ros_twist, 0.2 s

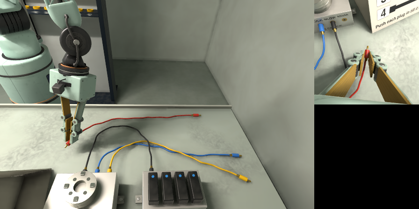R 419 -521 73, -17 -34 -92, -92 40 2, 13. Camera 683 -938 599, 8 75 -66, 100 -6 6

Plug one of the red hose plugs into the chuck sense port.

twist: {linear: {x: 0.078, y: -0.170, z: 0.002}, angular: {x: -0.01, y: 0.01, z: 1.07}}
gripper: {position: 0.000}
